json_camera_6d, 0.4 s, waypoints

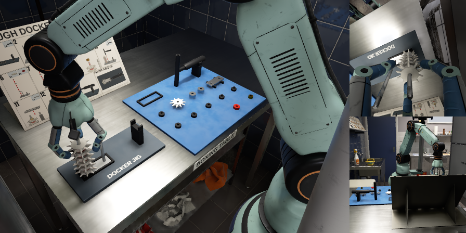R -229 68 638, -4 76 65, -99 -13 9, 58, tips 0 -37 147, 32 19 147, -32 19 146. Base. Camera 598, 4 -76 -65
{"arm": {"position": [-0.229, 0.068, 0.638], "rotation": [-0.149, 0.638, -0.756, -0.988, -0.128, 0.087], "gripper": 0.058, "thumb": [0.000, -0.037, 0.147], "index": [0.032, 0.019, 0.147], "middle": [-0.032, 0.019, 0.146]}, "base": [0.000, 0.000, 0.000]}

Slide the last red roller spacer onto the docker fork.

{"arm": {"position": [-0.216, 0.009, 0.601], "rotation": [-0.150, 0.639, -0.754, -0.988, -0.126, 0.090], "gripper": 0.058, "thumb": [0.000, -0.037, 0.146], "index": [0.032, 0.018, 0.146], "middle": [-0.033, 0.019, 0.146]}, "base": [0.000, 0.000, 0.000]}
